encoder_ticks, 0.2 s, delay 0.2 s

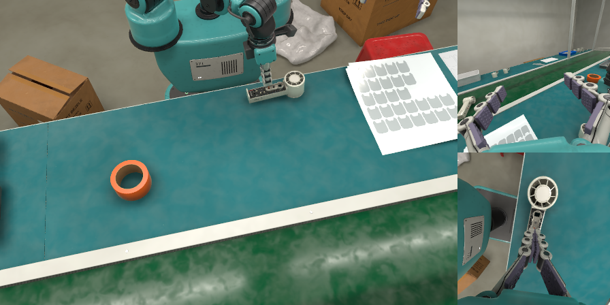R joints -44 10 137 5 86 -49, 310 121 825, -1 12 -99, 100 5 0, 0. L joints 73 3 136 86 101 95, 358 390 1067, 88 -48 -7, -47 -88 11, 116. Torso joints 22. Camera 1051 -67 1714, -51 4 -86, 16 99 -4
1552,2166,3603,2108,3021,1486,0,2875,2088,3597,3025,3199,3132,116,22

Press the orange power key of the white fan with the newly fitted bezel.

1535,2191,3618,2082,3040,1505,0,2876,2087,3597,3025,3200,3132,116,22
